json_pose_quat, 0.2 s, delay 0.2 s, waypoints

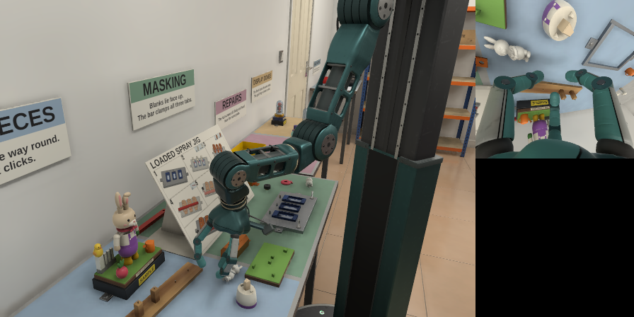R 511 69 81, 38 9 -92, 80 48 37, 42, tips 0 -30 152, 25 15 152, -25 14 153. Base. Camera 757 688 601, -41 -84 -36, -90 44 0
{"arm": {"position": [0.511, 0.069, 0.081], "rotation": [0.144, 0.494, 0.847, 0.134], "gripper": 0.042, "thumb": [0.000, -0.030, 0.152], "index": [0.025, 0.015, 0.152], "middle": [-0.025, 0.014, 0.153]}, "base": [0.000, 0.000, 0.000]}

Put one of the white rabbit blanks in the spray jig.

{"arm": {"position": [0.502, 0.064, 0.085], "rotation": [0.159, 0.776, 0.597, 0.127], "thumb": [0.000, -0.029, 0.152], "index": [0.026, 0.014, 0.153]}, "base": [0.000, 0.000, 0.001]}
